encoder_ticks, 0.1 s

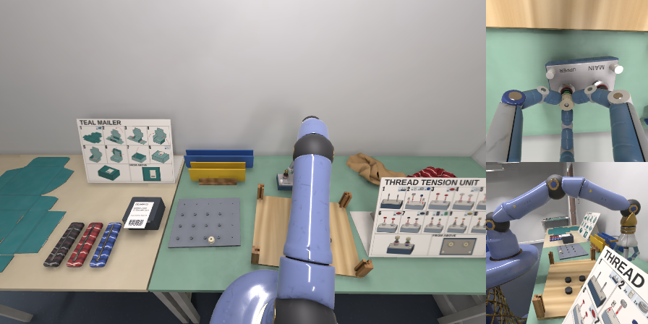R joints 28 62 -8 56 8 63 -72, 580 -329 76, -1 0 -100, 81 59 -1, 18, tips 0 -17 132, 15 8 132, -14 9 132. Torso joints 579. Base. Camera 18 125 788, 69 -22 -69, -31 -95 0
2372,2756,1956,2680,2134,2767,1229,18,0,-17,132,15,8,132,-14,9,132,579,0,0,2048

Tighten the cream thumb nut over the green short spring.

2346,2764,1898,2671,2189,2777,1512,4,0,-13,129,7,5,127,-6,4,127,579,0,0,2048
